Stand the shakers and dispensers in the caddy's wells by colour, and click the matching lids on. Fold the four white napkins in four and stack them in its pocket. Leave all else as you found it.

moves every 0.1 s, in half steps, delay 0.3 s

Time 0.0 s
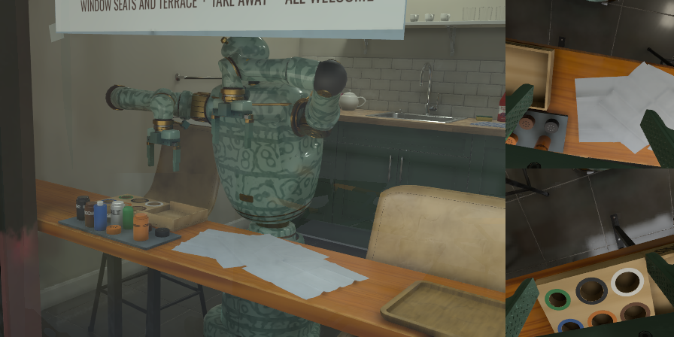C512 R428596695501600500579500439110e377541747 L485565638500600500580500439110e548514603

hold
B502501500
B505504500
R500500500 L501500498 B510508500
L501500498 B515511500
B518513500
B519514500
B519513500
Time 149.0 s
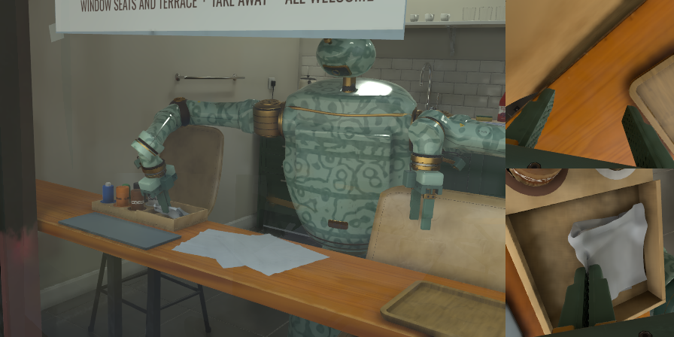C512 R439619643521593531551463578002e441548695 L600595555500600500504500400070e672548557

R495508492
R499504495
hold
R500500500
hold
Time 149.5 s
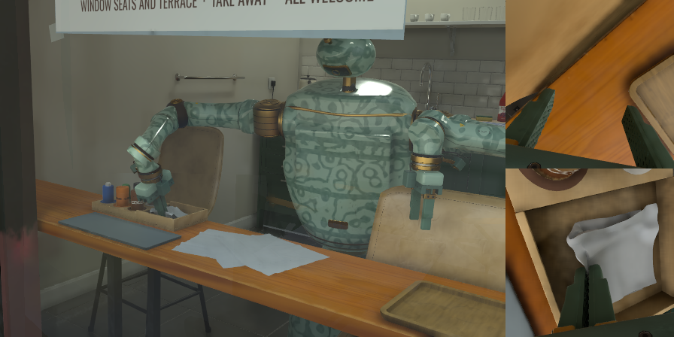C512 R437622640520593531551463577002e439549691 L600595555500600500504500400070e672548557

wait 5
R501496503501500498515
R501494503500500500516
R500490500
R499488497
R498486496
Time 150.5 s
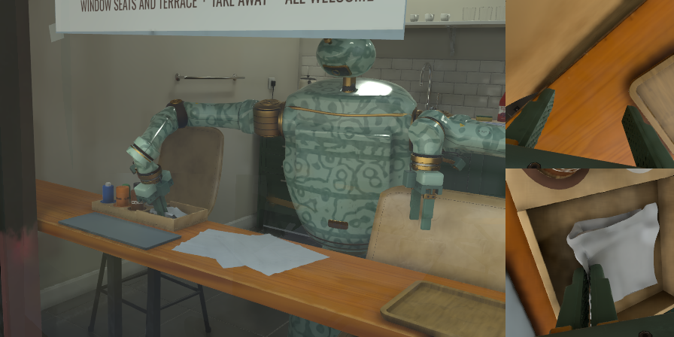C512 R437621640521593531551462577017e439549691 L600595555500600500504500400070e672548557

R496484495500500500504
R495480492497500501500
R495474490493500503500
R492472490492500505500
R494470491491500506514
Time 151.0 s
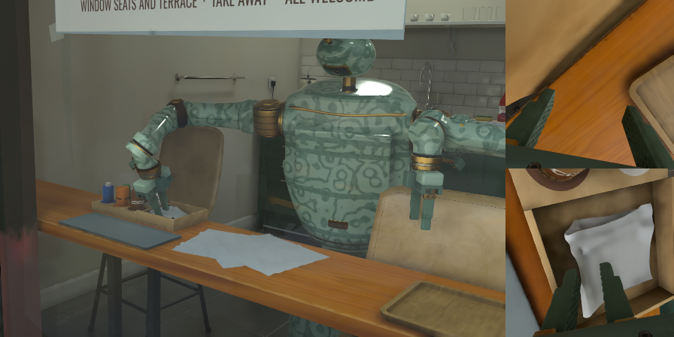C512 R436617639520593530551464578022e439548692 L600595555500600500504500400070e672548557

R497462505487500511500
R500452519480500514512
R503448525477500514500e534498572
R503448525477500514512
R502448524477500514500
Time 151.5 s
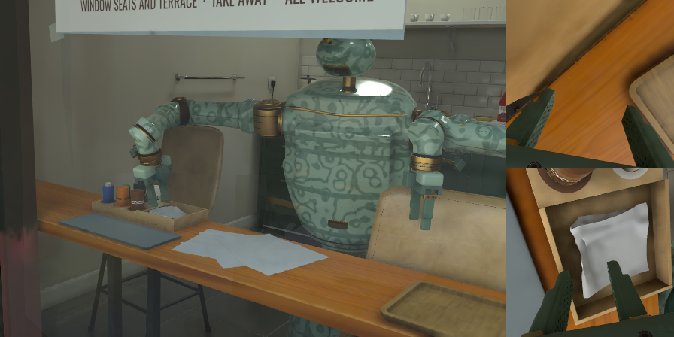C512 R435609638514597521553475581048e441547696 L600595555500600500504500400070e672549557

R503452523480500514500
R502470515488500509500
hold
hold
hold
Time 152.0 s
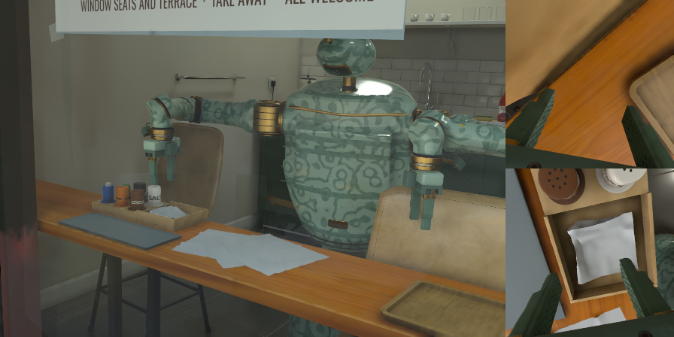C512 R435596644500600501555499583060e451547714 L600595555500600500504500400070e672548557

R526498473500510500503 L470500507500512500505
R548498445500518500507 L439504512500524500510
R555500433500522500500 L426506511500530500500
R557500434500522500503 L427506512499530502505
R558498435500522500500 L428504515499528502500e422516467
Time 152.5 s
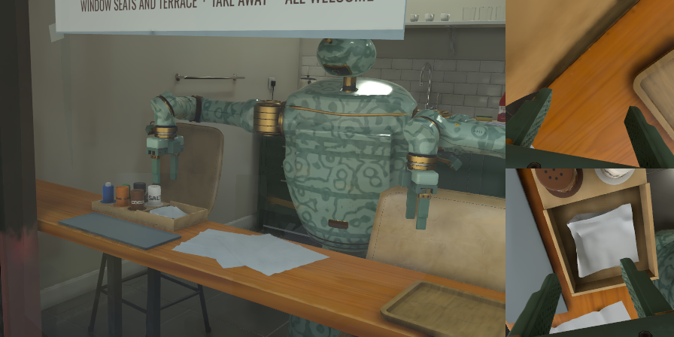C512 R440595639500600500560500580067e449545711 L594596556500600500495500400080e665549552

R560500436498522499500 L426504514500528500505e417518471
R561508441498518499500 L426506514500530500500
R566514449498516499500 L428504515499530502505
R568516453498516499500 L429504513499530502500
R570516451500514500503 L427504512499530502505
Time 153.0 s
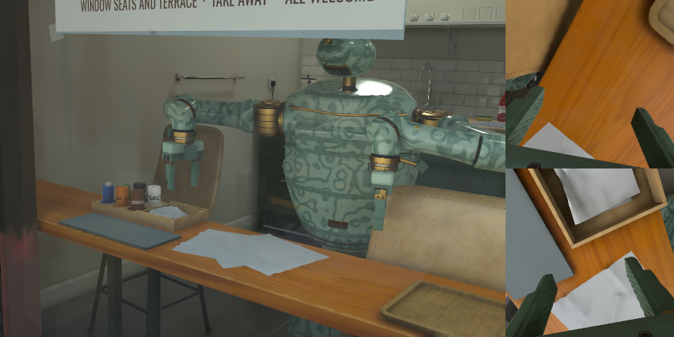C512 R455596623500600500574500567070e441545696 L576597558501600500471500404090e647552545

R570516451500514500500e485504413 L426506514501528503500
R570516451497516501500 L426506514501528503505
R570514451497516501500 L426504514499530502500
R566516456498514499500 L427504512499530502505e424520510
R540510473 L427504512499528502500e428522515
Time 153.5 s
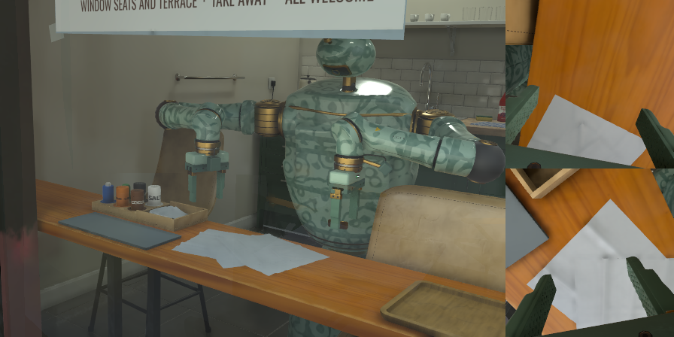C512 R475600608499600500584500555073e435548669 L554599562500600500444500417105e621555542

L432504512499526502500e433518518
L457500509499516502500
L486500503499506502500
R503498499
hold
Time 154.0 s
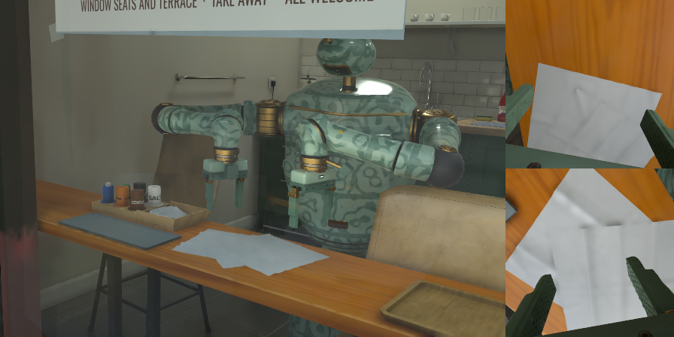C512 R484603603500600500587500549073e436549657 L537600565501600500426501432110e605558545

hold
hold
R499526502 L496528500
R499552502 L490558501
R498562503 L487570502
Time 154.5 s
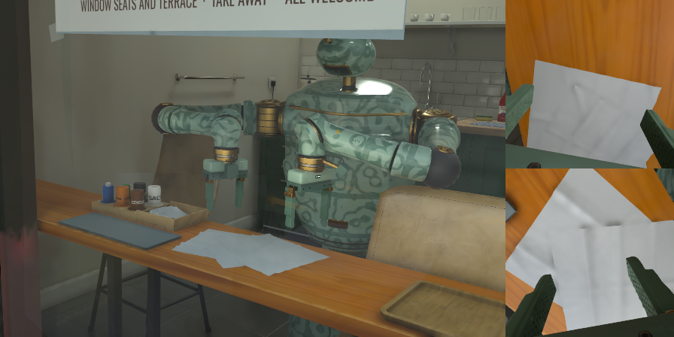C512 R484603602500600500587500549073e436549657 L536600565500600500426500433110e604559545

R500562504500502500500 L487568502
R500562504 L487568502e495564523
R501558503500500500500 L488564500
R501540503 L493544500
R501518503 L497522501499500502500
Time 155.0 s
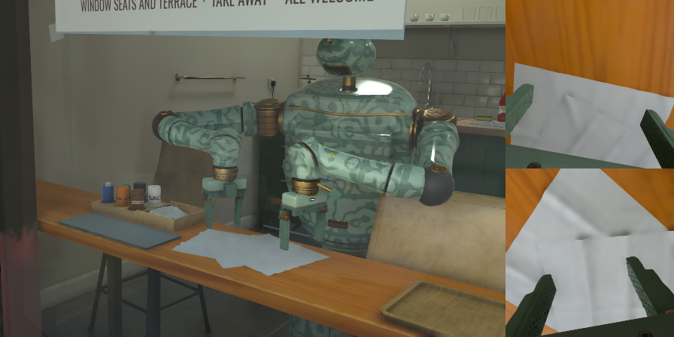C512 R484617603500600500587500549073e436555657 L533616565500600500426500433110e602570548

R501508503 L499510502
R500508500 L502510501
R500510500 L500510500
R500508500 L500508500
R500504500 L502504501
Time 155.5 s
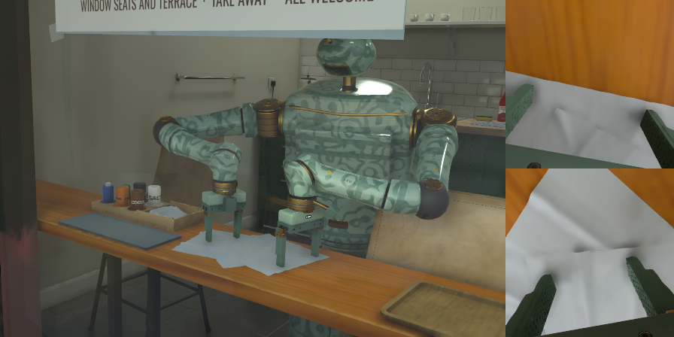C512 R484625603500600500587500549073e437560658 L532625565500600500426500433110e602579552

L501502503
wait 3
L503502499
L507504497
L513504489
L521504485
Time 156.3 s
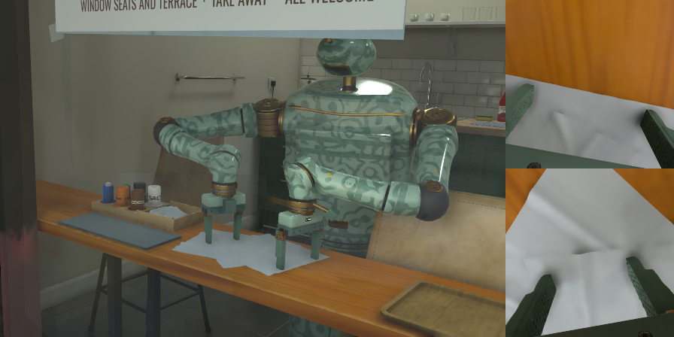C512 R484626603500600500587500549073e437560658 L532626565500600500426500433110e602580553

R502504501 L525504482
L525504482
L525504482
L526504481
L526504481
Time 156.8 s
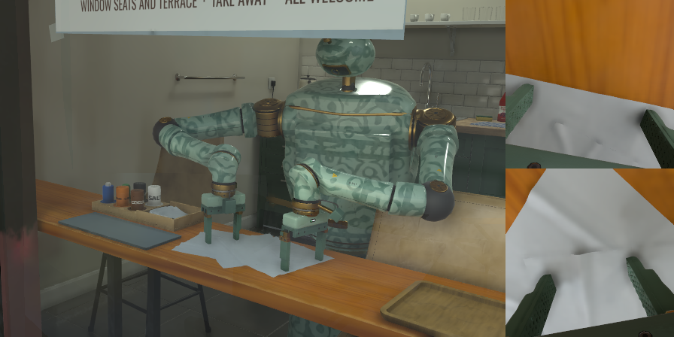C512 R484626603501600500587500549073e437560658 L535626562500600500426500433110e606580552

L525504482
L516504489
hold
hold
L517504487
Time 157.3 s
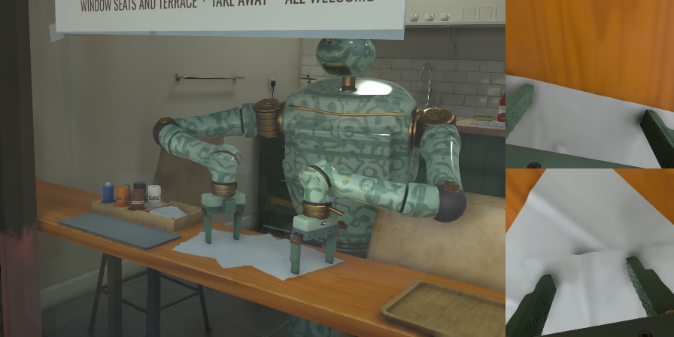C512 R484626603501600500587500549073e437560658 L541626558500600500426500433110e612580550

L533504476e535510500
L539504470e542512500
R503498499 L501500498
R501498498500500500500
L503500499
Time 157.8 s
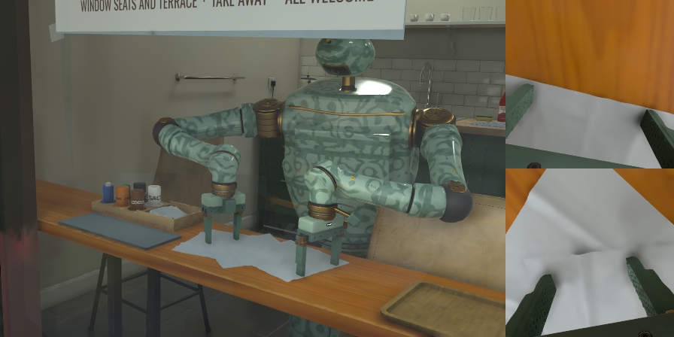C512 R484626603501600499587500549073e437560658 L544626556500600500426500433110e615580550

hold
hold
L503500499
Le500490496
hold
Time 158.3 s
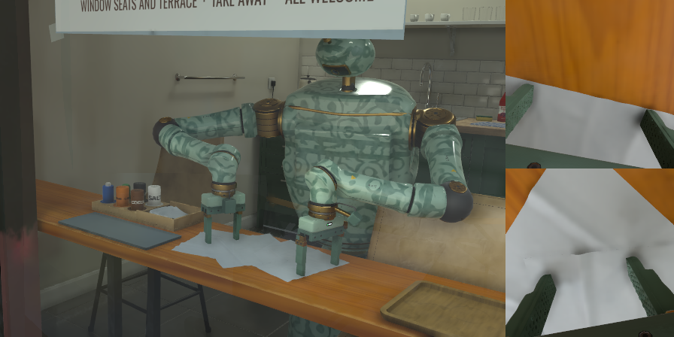C512 R484626603501600499587499549073e437560658 L543626556500600499426500433110e615580549

Le501484494
R502500501
hold
hold
hold
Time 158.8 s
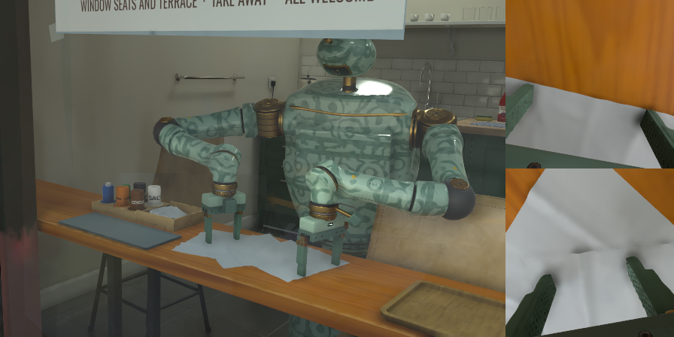C512 R484626603501600499587500549073e437560658 L544626555500600500426500433110e615577548

hold
Le500470488
Le499438478
Le496424476
L502500501e493422481
Le488420486
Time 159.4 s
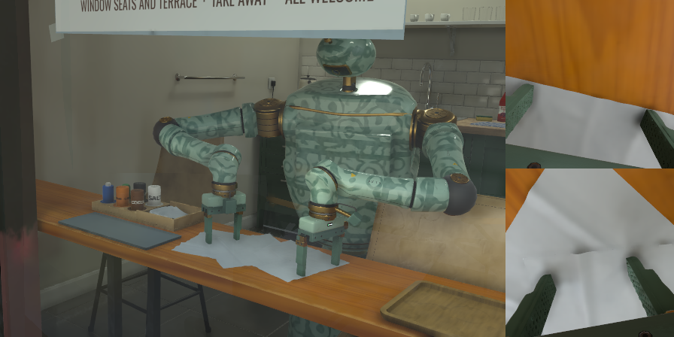C512 R484626603501600500587500549073e437560658 L544626555500600500426500433110e615574547

Le484422492
L503500499e480422498
L503500499500500500500e477428503
Le486456503
hold
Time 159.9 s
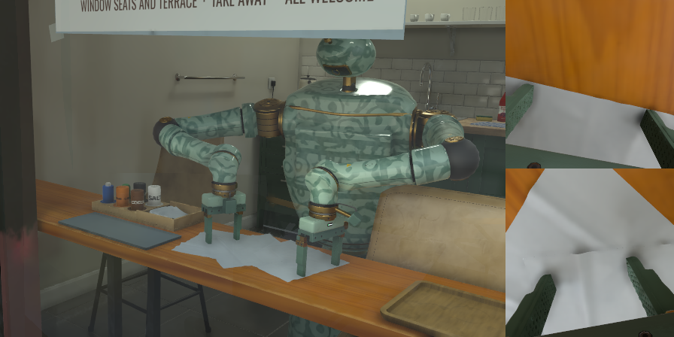C512 R484626603501600500587500549073e437560658 L544626555500600500426500433110e612553543

hold
hold
L499504502
L501506503
L501508503
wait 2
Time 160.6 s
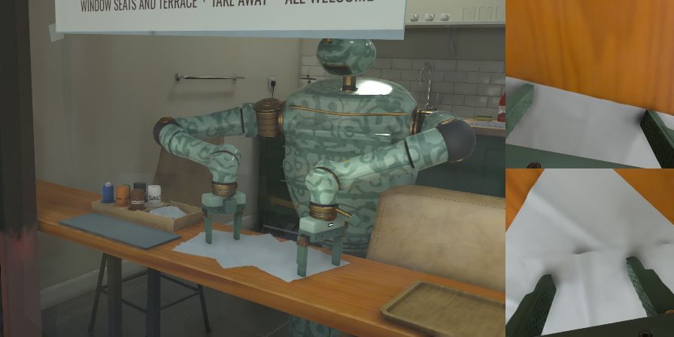C512 R484626603501600500587500549073e437560658 L544626555500600500426500433110e609543543

L510506495
L523506486
L529506480
L528506477
L528506477
L530506478
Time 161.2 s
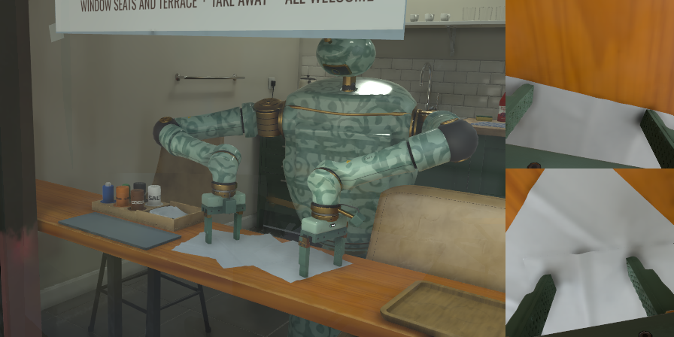C512 R484626603501600499587500549073e437560658 L546626554500600500426500433110e611543543

L530506478
L529506480
L529506480
L530506478
L530506478
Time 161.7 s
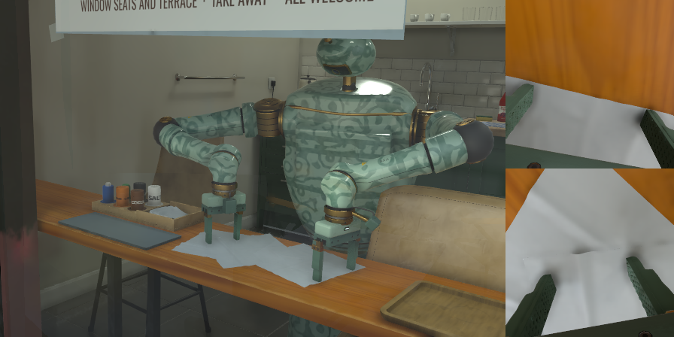C512 R484626603501600499587500549073e437560658 L553626549500600500426500433110e619544542

L530506478
L529506480
L530504478
L528504477
L527504479
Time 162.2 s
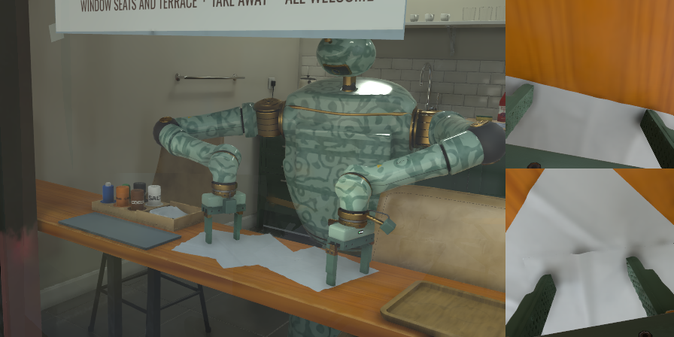C512 R484626603501600499587500549073e437560658 L560626543500600500426500433110e626544542

L529504480
L528504482
L517504487
hold
hold
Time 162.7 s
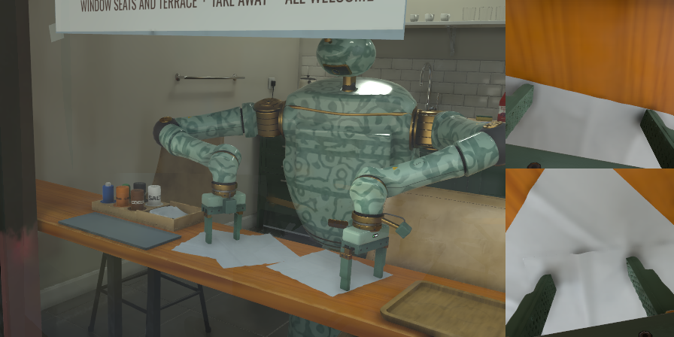C512 R484626603501600499587500549073e437560658 L567626538500600500426500433110e634544542

hold
R500464500 L503470499
R504432498500500500493 L502436501499500502490e510456503
R521426489500496500500 L494422510499502502466
R535436477500494500494 L484428518500504500460
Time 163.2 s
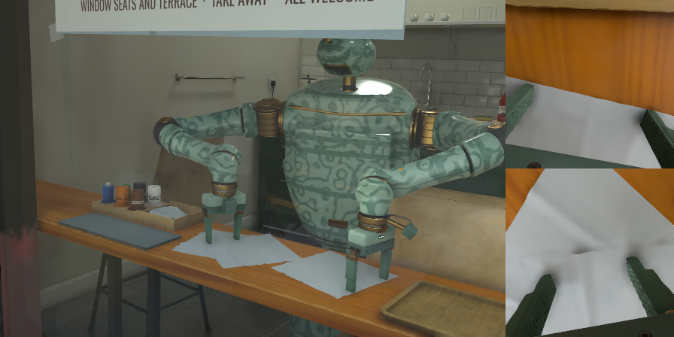C512 R484623603501600500587499549073e436559658 L569624536500600500426501433110e636543542

R543440468500494500500 L479432520501502498467
R549446466500494500497 L480436521501502498500
R557466464500492500500 L489458514
R567486459500492500497
R575494454501494498500 L500500500500500500500
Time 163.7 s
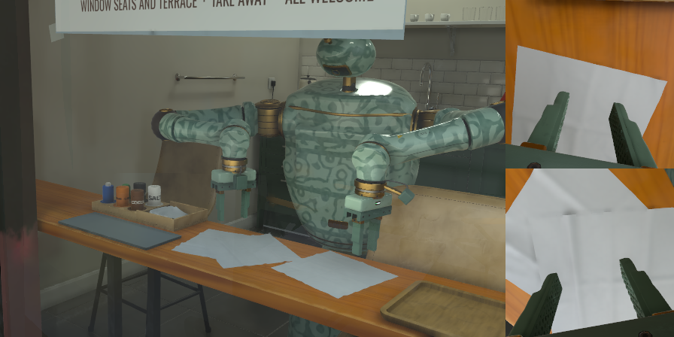C512 R492607598500600499585500552057e437553649 L566606540500600500425500434042e635533543

R576494455501494498497
R576494455498494499500
R575496457498494499497
R574496456498494499500
R574494456498492499497
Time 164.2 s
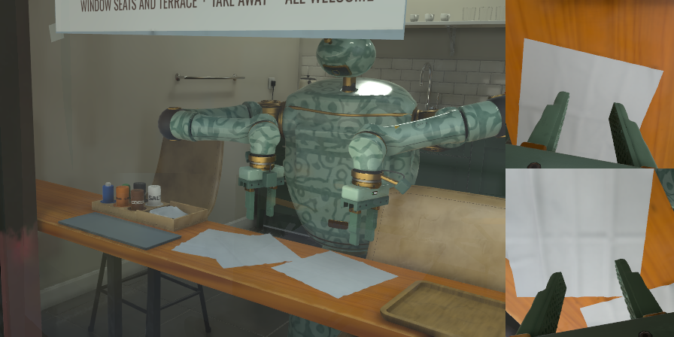C512 R512604585500600500581500558051e449549621 L565603541500600500424500435042e634529544

R575494454498492499500e565504439
R574496456498494499497e566506444
R575496457498494499500e568504450
R569496460499494497500
R543496475
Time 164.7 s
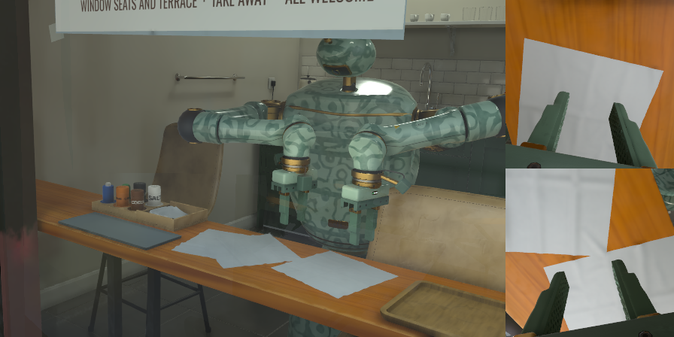C512 R530603574500600500578500563042e462548607 L565603541500600500424500435042e634529544

R515498490
hold
hold
hold
hold
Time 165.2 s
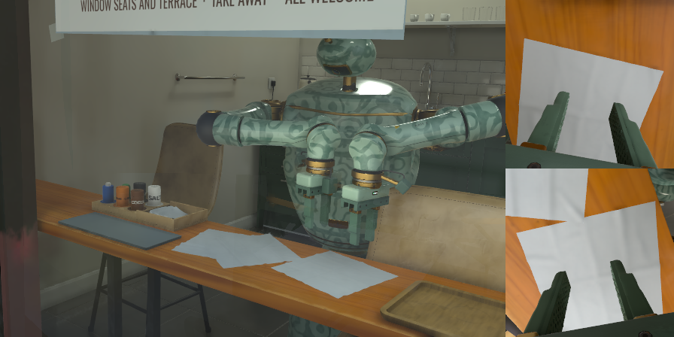C512 R542602567501600500576499565042e475548598 L565603541500600500424500435042e634529544

R498528503 L500524500
R497554505 L498552499
R498566503 L498564499
R498564503499500502500 L497560501
R497564505 L499560502
R497560505e501552510 L498558499
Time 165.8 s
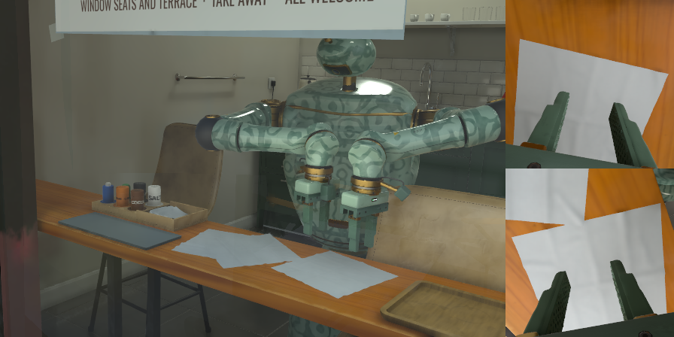C512 R542608568501600500576499565042e475553598 L564609541500600500424500435042e633533543

R498544503 L498542499
R499524502 L500524500
R501514503 L502514501
R501514503 L501514503
R500510500
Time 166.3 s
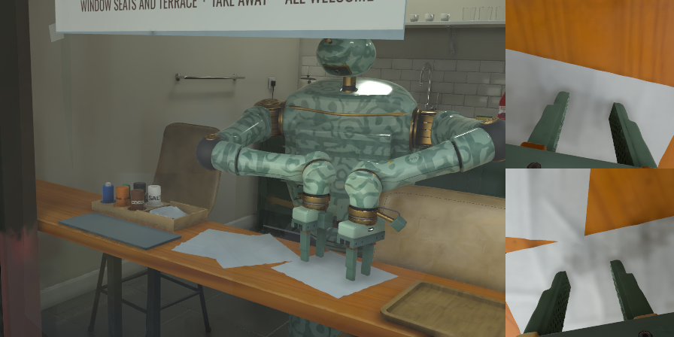C512 R541624568501600500576500565042e475565600 L564624540501600500424501435042e631543542

hold
R500504500
hold
R500504500500500500490 L500504500499500502490
R500504500500500500490 L500504500499500502490
R500504500500500500490 L500504500500500500495
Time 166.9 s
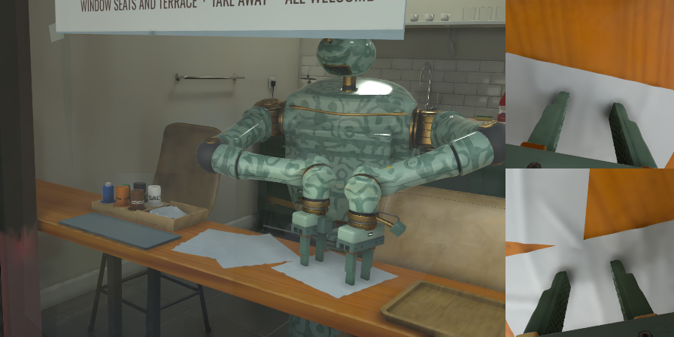C512 R541626569501600499576500565042e475566601 L564626540501600500424500435042e630544542

hold
hold
R500504500500500500497
hold
hold
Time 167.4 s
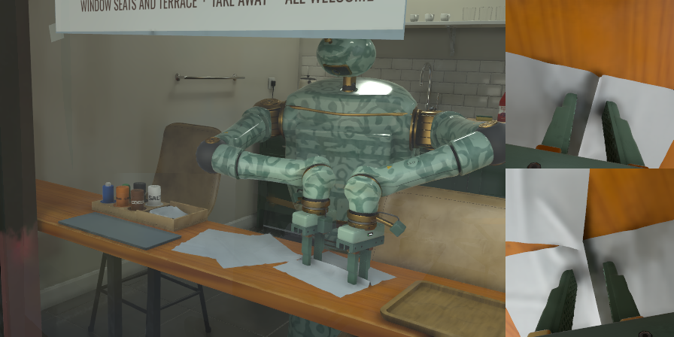C512 R541626569501600499576500565028e475566601 L564626540501600500424500435028e630544542

R500504500500500500490 L500504500499500502490
R500504500500500500490 L500504500499500502490
R500504500500500500497 L500504500500500500496
hold
hold
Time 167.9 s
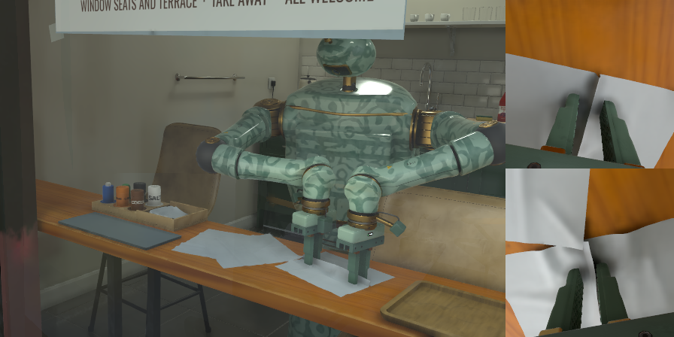C512 R541626569501600499576500565016e475566601 L564626541500600500424500435018e630544542

R500504500500500500494 L500504500502500501493
R500504500500500500494 L500504500502500501493
R499504502502500501495 L502504501500500500495
hold
hold
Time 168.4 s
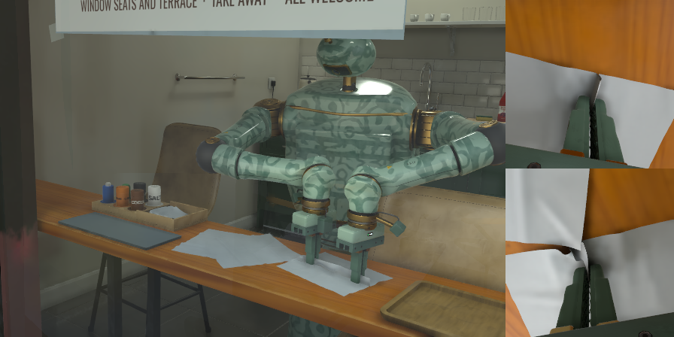C512 R541626569501600499576500565004e475566601 L564626541500600500424500435004e630544542

hold
hold
R505500496 L506500494
R509494489 L512494488
R513490487 L514490485
R513484489 L512484488
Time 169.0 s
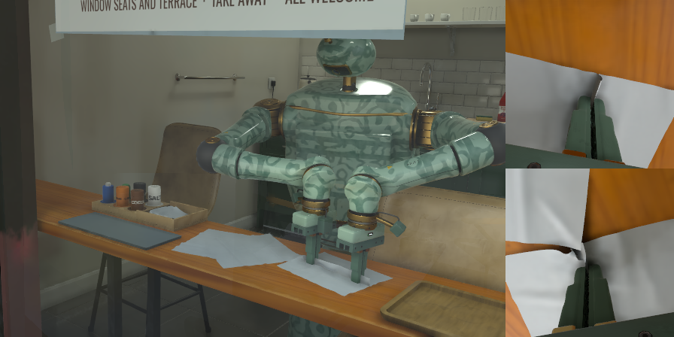C512 R541626568500600500576500565002e475566600 L564626540500600500424500435002e630544542

R514474497498500499500 L513474498
R513462506 L515464507
R513456513 L514458511
R513456513 L513458513
R518462513 L515462514e517470506
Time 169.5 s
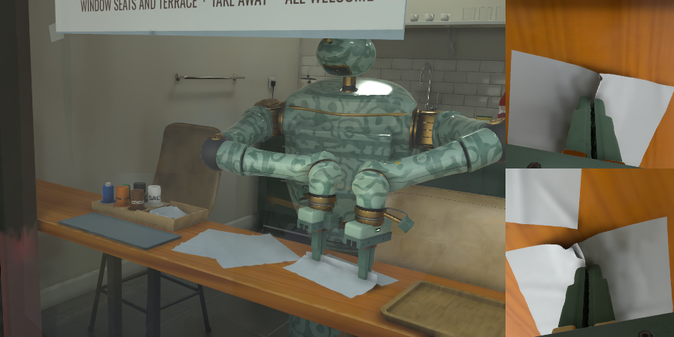C512 R545622566500600500576500565002e478564598 L568622538500600500424500435002e634542542

R518466516 L518464516e519472507
R520466517 L519466519e521474508
R520464517 L519468519
R517466518 L519468519
R517468518 L520468517
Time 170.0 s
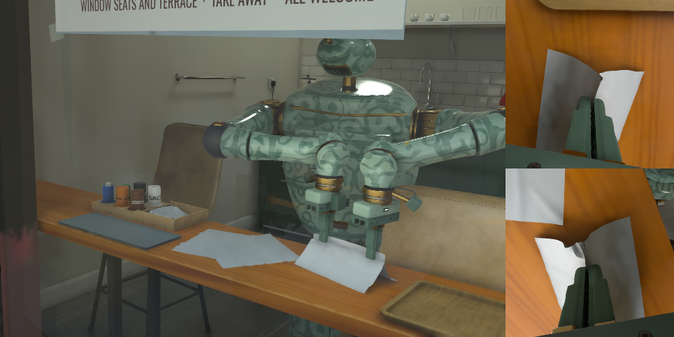C512 R549610570500600500576500565002e480554595 L572610542500600500424500435002e641533544

R520466517 L519468519
R518468516 L517468515
R512480512 L510480511
L504494505
hold
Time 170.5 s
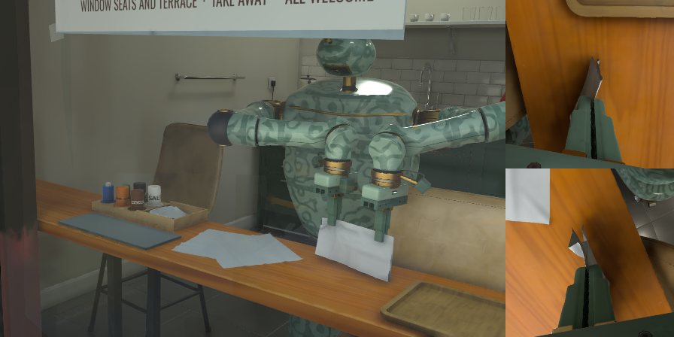C512 R554602574500600500576500565002e483547594 L577602546500600500424500435002e646529546

hold
hold
hold
hold
hold
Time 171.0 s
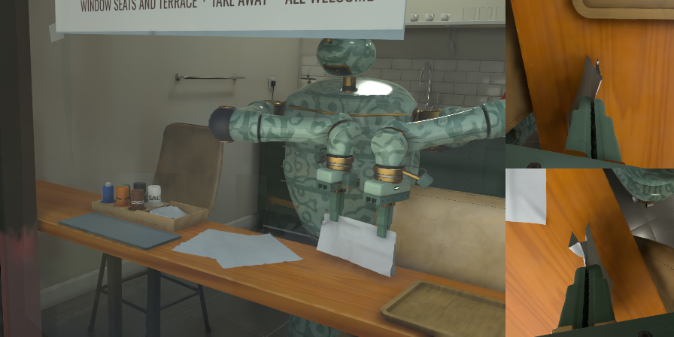C512 R555601575500600500576500565002e484545594 L578601547500600500424500435002e647528547

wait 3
R495506497e495516501 L495506497
R489514491 L489512491
R487518490 L487516490
R487516490 L487516490
R484514488501500498500 L484514488501500498500
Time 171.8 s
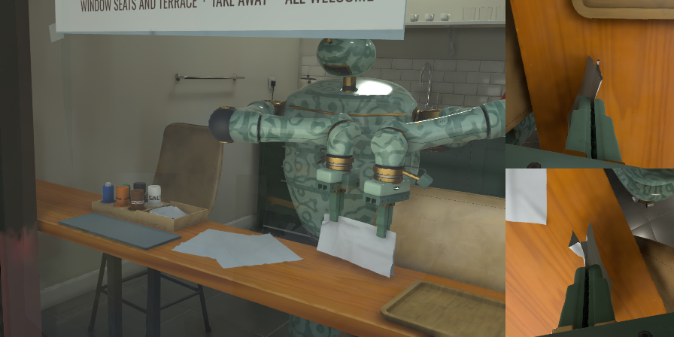C512 R554601575500600500576500565002e483546594 L577601547500600500424500435002e647528547

R479514485505500496500 L479514485503500495500
R477516484507500492500 L478514482504500493500
R480516483505500491500 L480514483507500492500
R480516483505500491500 L480516483507500492500
R479518485508500491500 L480518483508500491500
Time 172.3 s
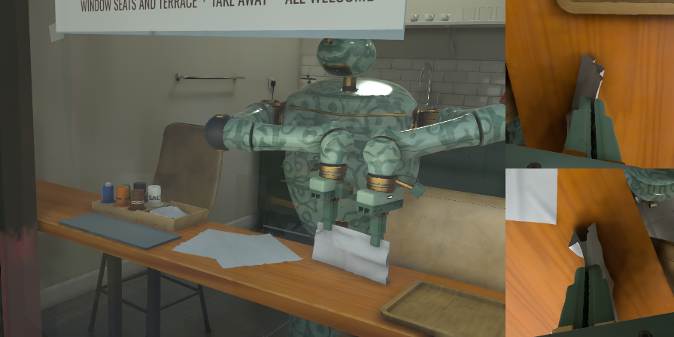C512 R550606571502600502576498565002e480551595 L573606543502600502424503435002e641531545

R477520484509500489500 L479520485508500491500
R479522485509500489500 L480520483506500490500
R481520486509500489500 L480520483507500488500
R483520485509500489500 L482520484510500487500
R482520487510500487500 L482518487509500489500
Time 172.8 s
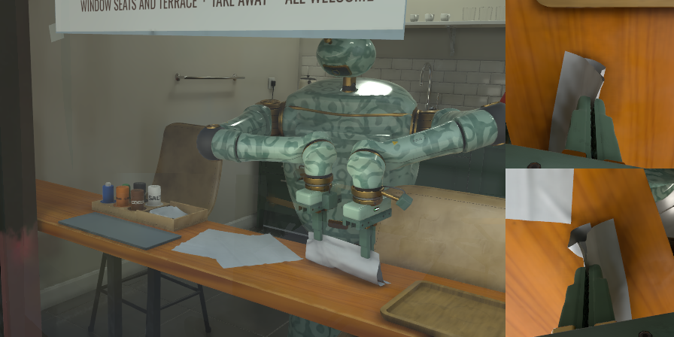C512 R544611566512599510575485564002e475560599 L567611538511599510425515436002e627535542

R482520487510500487500 L482518487509500489500
R484518488510500487500 L484518488510500487500
R487516490510500487500 L487516487510500487500
R487514490510500487500 L488516488510500487500
R487514490510500487500 L487514490509500489500
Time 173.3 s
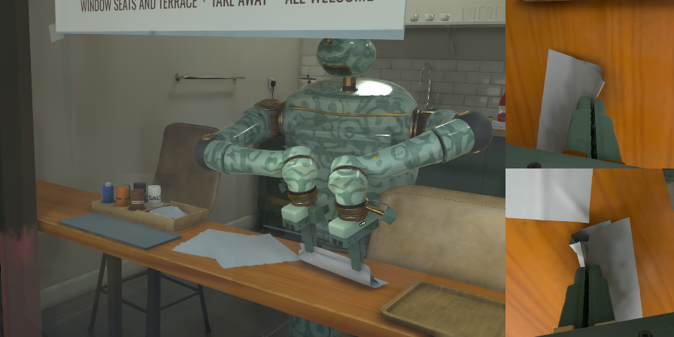C512 R539617562522596519572471563002e473566602 L562617534522595520427530438002e613540543

R490514494509500489500 L489512491507500488500
R491512495509500489500 L491510492507500488500
R491510495509500489500 L491510495508500491500
R492510493508500491500 L491510495508500491500
L495506497e474526512
